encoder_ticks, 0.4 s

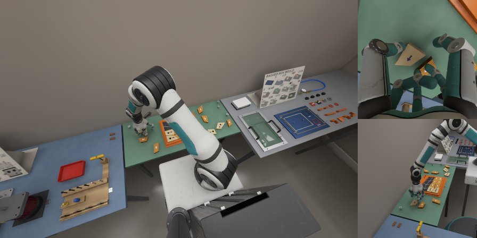R joints -33 44 102 0 33 -128, 503 292 56, 0 0 -100, -95 32 0, 51, tips 0 -51 146, 58 -19 147, 15 20 147, -14 19 147, 20 7 93. Torso joints 753. Base. Camera 10 168 867, 53 -17 -83, -30 -95 0
1670,2552,3214,2050,2426,588,51,0,-51,146,58,-19,147,15,20,147,-14,19,147,20,7,93,753,0,0,2048

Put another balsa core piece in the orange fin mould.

1661,2569,3199,2049,2423,552,50,0,-52,147,58,-19,147,15,20,147,-14,19,147,20,7,93,753,0,0,2048
